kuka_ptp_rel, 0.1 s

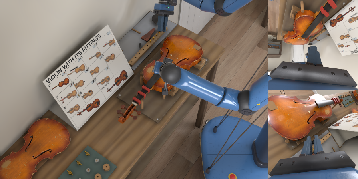R joints 37 24 68 41 -110 26, 505 -362 982, 11 69 -72, 78 39 49, 13. L joints -13 14 100 42 -92 -80, 523 -41 1084, 11 -72 -69, 96 -11 27, 0. Torso joints 820. Base. Camera 614 979 2378, 2 -57 -82, -100 0 -2

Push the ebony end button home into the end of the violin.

R: PTP_REL {A1 0.82, A2 -2.21, A3 3.49, A4 -0.40, A5 -0.01, A6 -6.40}
R: GRIP(0.1)
L: PTP_REL {A1 -2.91, A2 -0.65, A3 -1.29, A4 -1.18, A5 3.00, A6 3.49}
